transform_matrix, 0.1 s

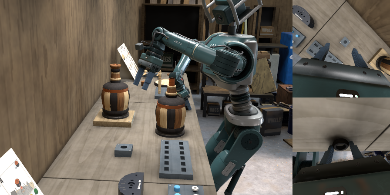R 204 -311 16, -40 -14 -91, 35 -94 -1, 51. L 432 379 314, 36 21 -91, 51 -86 0, 71. Base. Camera 314 1689 634, 7 -96 -27, -100 -8 2
right matrix: 0.848 0.349 -0.400 0.204 0.318 -0.937 -0.143 -0.311 -0.425 -0.006 -0.905 0.016; gripper: 0.051
left matrix: 0.779 0.511 0.365 0.432 0.464 -0.860 0.214 0.379 0.423 0.003 -0.906 0.314; gripper: 0.071
base: 0.000 0.000 0.000

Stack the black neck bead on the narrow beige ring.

right matrix: 0.850 0.349 -0.394 0.204 0.315 -0.937 -0.149 -0.311 -0.421 0.002 -0.907 0.016; gripper: 0.011
left matrix: 0.778 0.511 0.365 0.432 0.464 -0.860 0.214 0.379 0.423 0.003 -0.906 0.314
